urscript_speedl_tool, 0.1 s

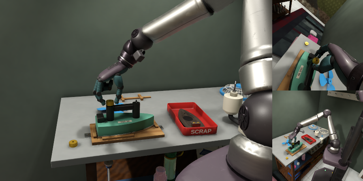R -88 296 760, 0 100 0, -99 0 -16, 30, tips 15 24 125, 24 69 125, 6 69 125, -10 41 66, -22 39 60. Base. Camera 426, 0 32 95, 100 -1 0

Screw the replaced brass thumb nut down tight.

speedl(in_tool([0.000, 0.000, 0.000, 0.01, -0.01, -2.09]), a=5)
rq_move(176)
set_thumb([0.000, 0.000, 0.000])
set_index([0.000, 0.000, 0.000])
set_middle([0.000, 0.000, 0.000])
set_ring([0.000, 0.000, 0.000])
set_little([0.000, 0.000, 0.000])
set_base([0.000, 0.000, 0.00])
